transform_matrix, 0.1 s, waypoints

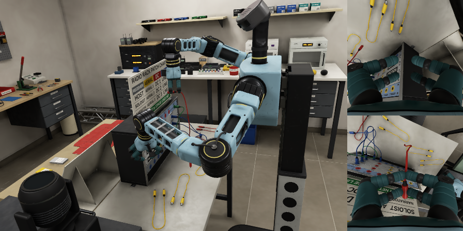R 411 77 1235, 0 0 -100, -35 94 0, 0, tips 19 -6 110, 19 7 109, -19 10 108, -19 -11 108. L 471 316 1037, 26 -29 -92, 74 67 0, 21, tips 19 18 109, 19 -19 109, -19 -19 109, -19 19 109. Base. Camera -21 1137 1607, 36 -85 -38, -93 -36 -8
right matrix: -0.937 -0.350 0.000 0.411 -0.350 0.937 -0.001 0.077 0.001 -0.001 -1.000 1.235; gripper: 0.000; thumb: 0.019 -0.006 0.110; index: 0.019 0.007 0.109; middle: -0.019 0.010 0.108; ring: -0.019 -0.011 0.108
left matrix: -0.621 0.740 0.258 0.471 0.682 0.672 -0.287 0.316 -0.386 -0.002 -0.923 1.037; gripper: 0.021; thumb: 0.019 0.018 0.109; index: 0.019 -0.019 0.109; middle: -0.019 -0.019 0.109; ring: -0.019 0.019 0.109
base: 0.000 0.000 0.000

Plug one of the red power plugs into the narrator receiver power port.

right matrix: -0.932 -0.361 0.000 0.410 -0.361 0.932 -0.001 0.078 0.000 -0.001 -1.000 1.235; thumb: 0.019 0.000 0.105; index: 0.019 -0.002 0.103; middle: -0.019 0.004 0.104; ring: -0.019 -0.005 0.104
left matrix: -0.625 0.739 0.254 0.471 0.680 0.674 -0.288 0.316 -0.383 -0.007 -0.924 1.037; ring: -0.019 0.020 0.109
